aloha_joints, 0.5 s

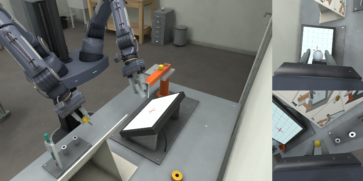R joints 27 30 12 107 -1 24 3, 502 -269 142, 34 31 -89, -33 -84 -42, 21. L joints -26 46 -5 94 -47 12 -30, 599 -28 207, 57 -29 -77, -82 -7 -57, 50. Torso joints 530. Base. Camera 1041 -589 690, -52 64 -57, 78 63 -1
[-0.462, 0.801, -0.091, 1.633, -0.826, 0.212, -0.517, 0.45, 0.479, 0.531, 0.202, 1.859, -0.014, 0.426, 0.045, 0.19, 0.530, 0.000, 0.000, 0.000]

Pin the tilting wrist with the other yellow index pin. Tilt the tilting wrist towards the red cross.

[-0.490, 0.629, -0.063, 1.744, -0.762, 0.322, -0.478, 0.45, 0.766, 0.744, 0.581, 1.745, 0.211, 0.549, -0.163, 0.00, 0.531, 0.000, 0.000, 0.000]
